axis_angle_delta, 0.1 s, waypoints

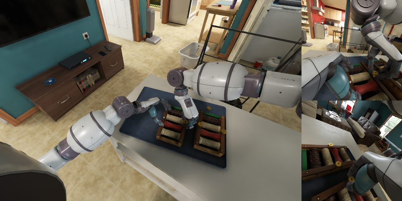R 587 -15 866, 1 0 -100, -75 -66 0, 15, tips 22 39 153, 34 75 155, 9 75 154. L 584 106 859, 2 -67 -74, -99 7 -9, 84, tips 23 -6 153, 34 -110 155, 9 -110 155. Camera 169 28 1472, 61 23 -76, 36 -93 0

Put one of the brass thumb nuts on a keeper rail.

right position: 0.1 0.0 -0.6; gripper: 0.1; thumb: 0.0 1.2 -0.3; index: -0.1 -0.8 -0.2; middle: 0.0 -0.5 -0.2
left position: 0.0 0.0 -0.6; rotation: 0.28 -0.46 -0.84 0.9; gripper: 8.5; thumb: -1.2 0.1 -0.1; index: 0.0 -0.1 0.0; middle: 0.0 0.0 0.0
